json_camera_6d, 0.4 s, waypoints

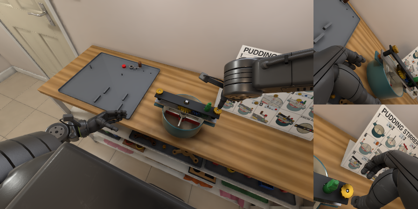R 228 -10 468, 0 59 81, 67 -60 44, 42, tips 13 12 104, 20 66 105, 5 67 105, -8 34 55, -18 33 50. L -140 61 528, 99 12 -5, -10 54 -84, 81, tips 13 10 103, 18 -89 104, 3 -90 105, -11 -90 102, -24 -88 86. Base. Camera 589, 0 -59 -81
{"right": {"position": [0.228, -0.010, 0.468], "rotation": [-0.740, -0.544, 0.397, 0.673, -0.597, 0.436], "gripper": 0.042, "thumb": [0.013, 0.012, 0.104], "index": [0.020, 0.066, 0.105], "middle": [0.005, 0.067, 0.105], "ring": [-0.008, 0.034, 0.055], "little": [-0.018, 0.033, 0.050]}, "left": {"position": [-0.140, 0.061, 0.528], "rotation": [0.075, -0.834, -0.547, -0.104, 0.539, -0.836], "gripper": 0.081, "thumb": [0.013, 0.010, 0.103], "index": [0.018, -0.089, 0.104], "middle": [0.003, -0.090, 0.105], "ring": [-0.011, -0.090, 0.102], "little": [-0.024, -0.088, 0.086]}, "base": [0.000, 0.000, 0.000]}

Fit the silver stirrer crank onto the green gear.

{"right": {"position": [0.230, -0.009, 0.467], "rotation": [-0.739, -0.543, 0.397, 0.673, -0.597, 0.436], "gripper": 0.042, "thumb": [0.013, 0.012, 0.104], "index": [0.020, 0.067, 0.105], "middle": [0.005, 0.067, 0.105], "ring": [-0.008, 0.034, 0.055], "little": [-0.018, 0.033, 0.049]}, "left": {"position": [-0.138, 0.061, 0.526], "rotation": [0.076, -0.833, -0.548, -0.104, 0.540, -0.835], "gripper": 0.081, "thumb": [0.013, 0.010, 0.103], "index": [0.018, -0.089, 0.104], "middle": [0.003, -0.090, 0.105], "ring": [-0.011, -0.090, 0.102], "little": [-0.024, -0.088, 0.086]}, "base": [0.002, 0.021, 0.002]}
